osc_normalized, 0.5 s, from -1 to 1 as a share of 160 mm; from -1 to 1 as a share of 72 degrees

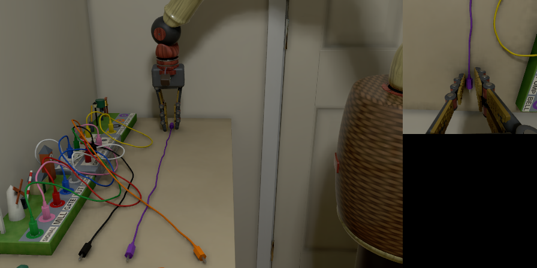R 664 -207 22, 2 -9 -100, 98 22 0, 21. Base. Camera 342 902 433, 19 -91 -36, -98 -20 -1

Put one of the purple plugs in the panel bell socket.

[0.002, 0.001, -0.001, 0.001, -0.002, -0.007, 1.00, 0.000, 0.000, 0.000]
